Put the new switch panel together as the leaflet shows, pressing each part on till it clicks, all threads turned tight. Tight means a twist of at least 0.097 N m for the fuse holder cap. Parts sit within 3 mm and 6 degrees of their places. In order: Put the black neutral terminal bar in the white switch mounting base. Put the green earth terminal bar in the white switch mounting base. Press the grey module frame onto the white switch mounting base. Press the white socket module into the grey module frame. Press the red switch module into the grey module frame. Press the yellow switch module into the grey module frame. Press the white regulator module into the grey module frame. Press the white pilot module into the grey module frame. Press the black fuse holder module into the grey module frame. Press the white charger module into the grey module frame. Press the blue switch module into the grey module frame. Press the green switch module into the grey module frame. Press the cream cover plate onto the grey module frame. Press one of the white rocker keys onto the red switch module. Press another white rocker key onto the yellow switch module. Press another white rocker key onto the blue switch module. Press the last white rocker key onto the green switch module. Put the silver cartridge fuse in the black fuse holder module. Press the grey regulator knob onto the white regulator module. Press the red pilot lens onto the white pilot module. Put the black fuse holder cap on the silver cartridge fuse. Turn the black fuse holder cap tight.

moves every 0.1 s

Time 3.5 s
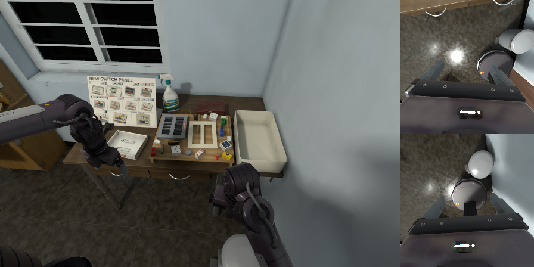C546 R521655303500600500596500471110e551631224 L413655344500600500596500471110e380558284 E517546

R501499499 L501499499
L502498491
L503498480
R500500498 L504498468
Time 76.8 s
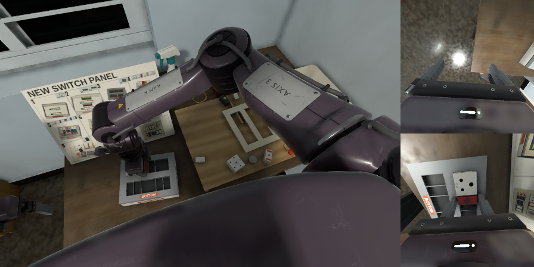C560 R447664303500600500484500599050e511560317 L375648259500600500594500534110e372553191 E480560

R507476500500499500500
R521473502500497500500e517480511
R537476505500495500500
R551485507500492500500
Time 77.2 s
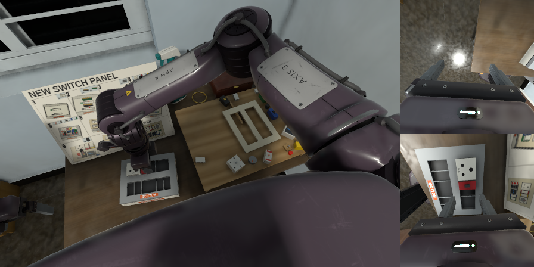C560 R455654305500600500479500598056e520553322 L375649259500600500594500534110e372553191 E480560

R559494508500489500500
R562498508500487500500e552488512
R562499508500486500500e552488507
R562500507500485499500e553490503
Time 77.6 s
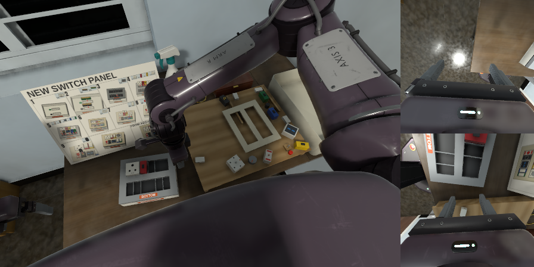C560 R482652308500600501461499592056e544547327 L375648259500600500594500534110e372553190 E480560

R561500507500483500500e555490498
R562500508499482500500e559490493
R562500508499482500500e564499486
R561500508500482500500e568509478
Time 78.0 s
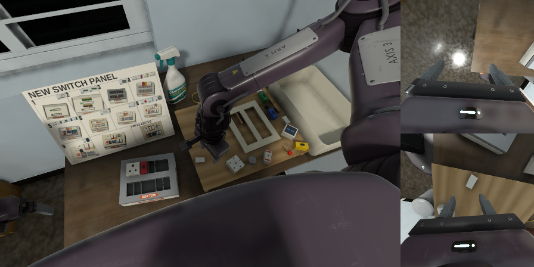C560 R508652312499600500438500578056e571544324 L375649259500600500594500534110e372553191 E480560

R562500507500481499500e568512470
R562499508500481499500e566513461
R562500508501482500500e561511454
R562501508501482500500e555510447
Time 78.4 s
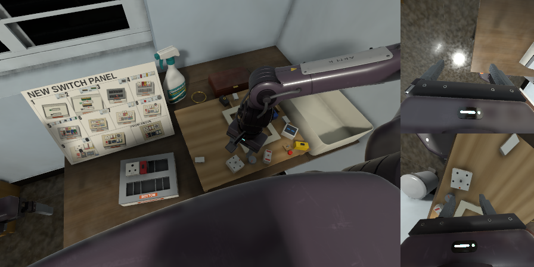C560 R535652315499600500418500558056e601549306 L374648259500600500594500534110e371553191 E480560

R562500508500482499500
R562499508500483499500
R562500508500484500500
R561500508500485500500
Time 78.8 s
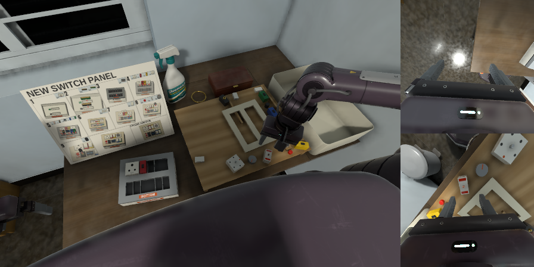C560 R562651319499600500406499535056e618553280 L374647259500600500594500534110e371553191 E480560

R560500507500486499500
R555500507501489499500
R547502506501492500500
R534505504500494500500
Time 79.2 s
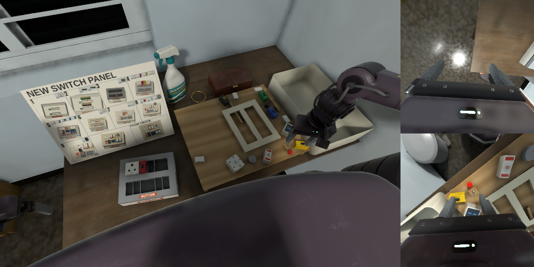C560 R586652323499600500402499519056e622555264 L374647260500600500594500534110e371553191 E480560

R521507502
R509505501500499499500
hold
R500499499
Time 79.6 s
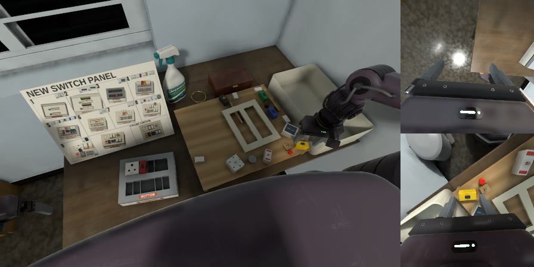C560 R592654323500600500401500516056e622555263 L374647260500600500594500534110e371553191 E480560

hold
hold
hold
R499500499
hold
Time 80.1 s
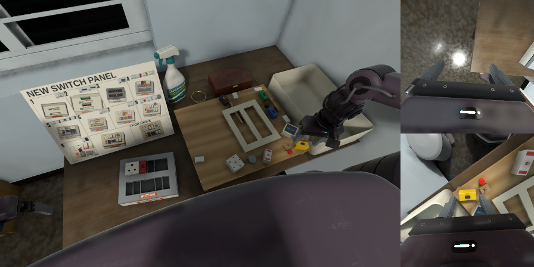C560 R592654323500600500401500516056e622555263 L374647259500600500594500534110e371553191 E480560

R499500499
hold
hold
hold
R501501499500499500500
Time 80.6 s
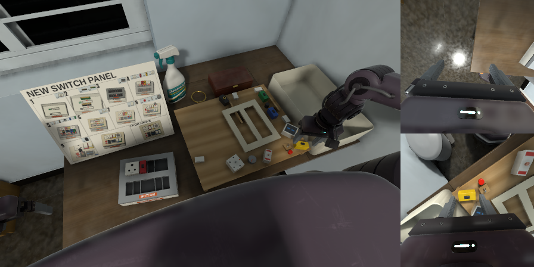C560 R592654323500600500401500515056e622555264 L374647260500600500594500534110e371553191 E480560

R501503499
R500507499
R500510499
R501509499
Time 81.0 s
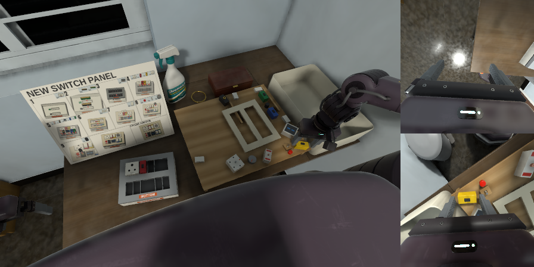C560 R592658323500600499401500515056e622554265 L374647260500600500594500534110e371553191 E480560

R500507500
hold
hold
hold
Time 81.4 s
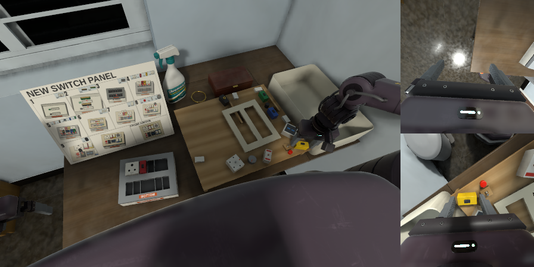C560 R592659323500600500401500515056e622554266 L374647259500600500594500534110e371553191 E480560

R500499499501500500460
R500500499501500500460
R501500499500500500460
hold
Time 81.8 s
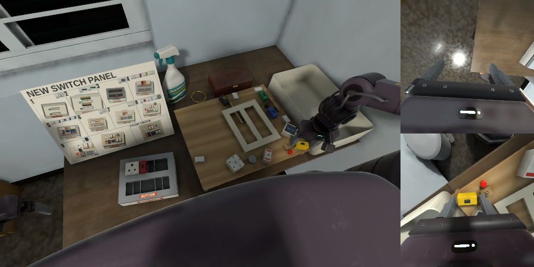C560 R592659323500600500401500515051e622554266 L374647259500600500594500534110e371553191 E480560

R500499499
R500499499500500500460
R500499499500500500490
R500500499500500500490
R500500499500500500490
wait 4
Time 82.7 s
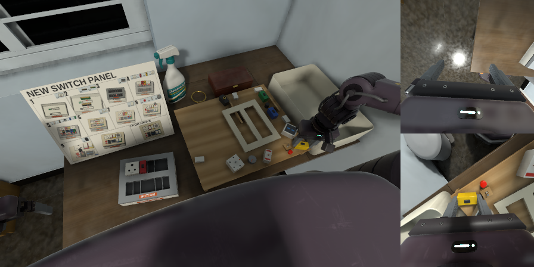C560 R592659323500600500401500515043e622554266 L374647259500600500594500534110e371553191 E480560

R499488499
R495477498
R481474496500502500500
R464476495500505500500
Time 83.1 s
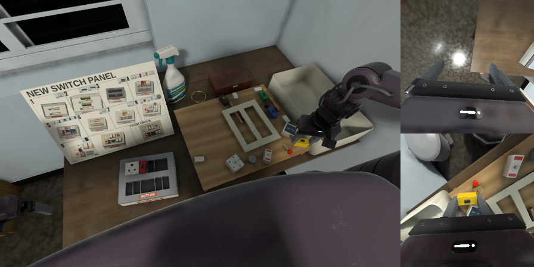C560 R586650322500600500402500517043e622554264 L374647260500600500594500534110e371553191 E480560

R451485494500509500500
R443494492500511500500
R440499491500513500500
R440500491500515501500
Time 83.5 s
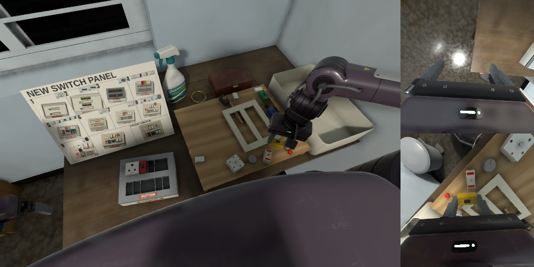C560 R561648319501600500406501535043e619553278 L374648260500600500594500534110e371553191 E480560

R441500490500517501500
R440499490500518501500e465494558
R441499491500518501500e457491558
R441499492500519500500
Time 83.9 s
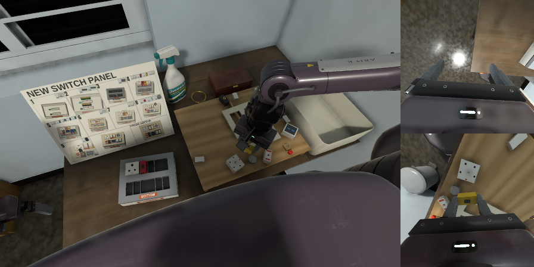C560 R534648315500600501419500558043e604550303 L374648259500600500594500534110e371553191 E480560

R441499491499519500500
R440499491500519501500
R441499491500520501500
R441499491500520501500
